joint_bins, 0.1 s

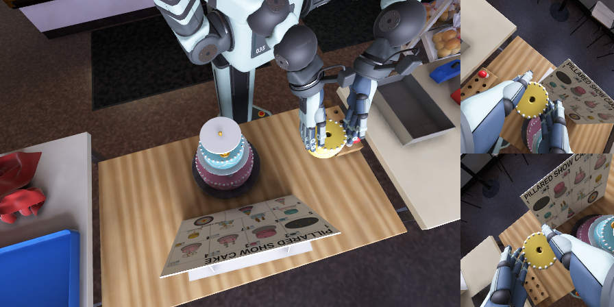R joints 171 17 27 120 14 -26 110, 479 -73 382, 41 79 -46, 20 -57 -80, 26, tips 47 87 62, 23 121 81, 4 130 85, -15 122 81. L joints 132 13 78 90 54 -28 75, 482 -102 388, -3 -88 -47, -45 -41 80, 25, tips 46 -87 62, 23 -120 81, 4 -129 85, -15 -124 79. Torso joints 687. Base. Camera 590 -392 799, -37 16 -91, 51 86 -5

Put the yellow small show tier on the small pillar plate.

129 128 128 129 128 128 128 34 128 128 128 128 128 128 128 128 128 128 129 128 128 128 128 129 128 128 129 31 128 128 128 128 128 128 128 128 128 128 129 128 128 126 126 128
